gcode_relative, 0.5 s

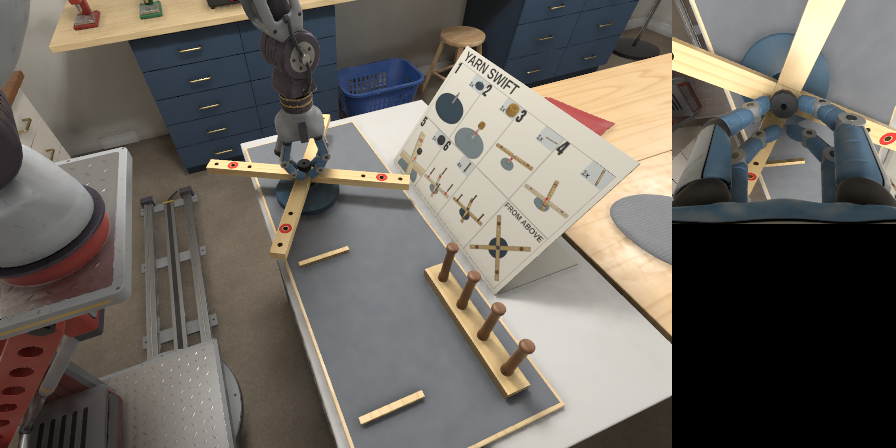R 578 125 98, 0 0 -100, 99 -11 0, 27, tips 19 -21 147, 18 22 147, -18 10 144, -18 -11 144. Base. Camera 448 -479 608, 20 63 -75, 94 -35 -4

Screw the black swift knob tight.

G91 G1 X-13.6 Y12.3 Z0.0 A0.0 B-0.1 C-60.9 S11.7
M100 (thumb) -0.3 1.3 -0.4
M100 (index) -1.0 -2.6 -1.3
M100 (middle) 0.0 -1.5 -0.4
M100 (ring) 0.0 2.0 -0.4
